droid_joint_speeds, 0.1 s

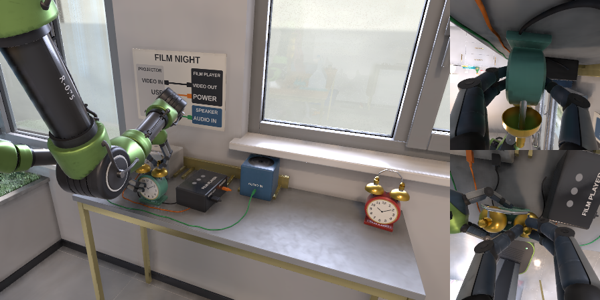R joints -18 13 91 41 -94 85, 545 10 155, 23 10 -97, 41 -91 0, 4, tips 0 -11 145, 12 9 145, -12 12 146. L joints 5 0 71 83 -40 156, 537 63 66, 16 -90 -41, 98 17 0, 44, tips 0 31 145, 12 -30 146, -12 -30 146. Torso joints 696. Base. Camera -94 -657 578, 78 49 -38, 54 -84 2

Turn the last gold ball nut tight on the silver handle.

[-0.40, -0.19, 0.25, -1.19, 1.14, 2.05, 1.00, 0.000, 0.000, 0.000, 0.000, 0.000, 0.000, 0.000, 0.000, 0.000, 0.00, 0.00, 0.00, 0.00, 0.00, 0.00, 0.77, 0.000, 0.000, 0.000, 0.000, 0.000, 0.000, 0.000, 0.000, 0.000, 0.000, 0.000, 0.000, 0.00]
